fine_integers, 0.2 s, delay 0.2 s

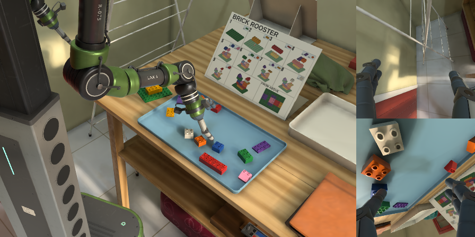R 318 -443 67, 44 -40 -81, 89 34 32, 114, tips 0 -66 146, 12 64 147, -12 65 147. L 487 281 193, 66 10 -74, -42 -78 -47, 126, tips 0 75 145, 12 -74 147, -12 -74 147. Base. Camera -657 -661 951, 71 25 -66, 36 -93 4
31787,-44266,6678,15190,19985,-675,11363,0,-6609,14563,1152,6432,14707,-1151,6496,14654,48736,28102,19339,-25327,8395,-9137,12610,0,7517,14543,1151,-7408,14653,-1152,-7408,14653,0,0,0

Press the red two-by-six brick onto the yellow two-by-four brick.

26544,-47938,6380,10820,25934,-2756,11388,0,-6551,14555,1151,6468,14699,-1151,6572,14707,48749,28118,19328,-25317,8394,-9141,12610,0,7520,14542,1152,-7410,14652,-1152,-7410,14652,13,-19,0
